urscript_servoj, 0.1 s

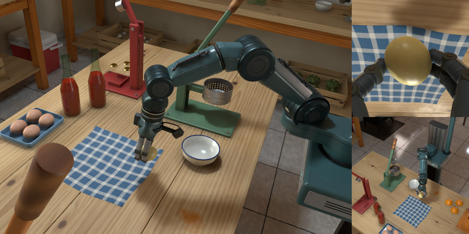R joints 3 -36 44 69 -2 60 -64, 572 226 97, 11 4 -99, -13 99 2, 42, tips 0 -31 122, 10 25 123, -10 26 123. Torso joints 682. Camera 268 850 712, 28 -77 -58, -92 -39 8
servoj([0.0555, -0.6312, 0.7750, 1.2080, -0.0352, 1.0427, -1.1128])
rq_move(153)
set_thumb([0.000, -0.031, 0.122])
set_index([0.010, 0.025, 0.123])
set_middle([-0.010, 0.026, 0.123])
set_torso([0.682])

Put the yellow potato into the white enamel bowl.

servoj([0.1230, -0.6963, 0.7048, 1.3363, -0.0437, 1.0060, -0.9612])
rq_move(188)
set_thumb([0.000, -0.027, 0.121])
set_index([0.010, 0.020, 0.122])
set_middle([-0.010, 0.023, 0.122])
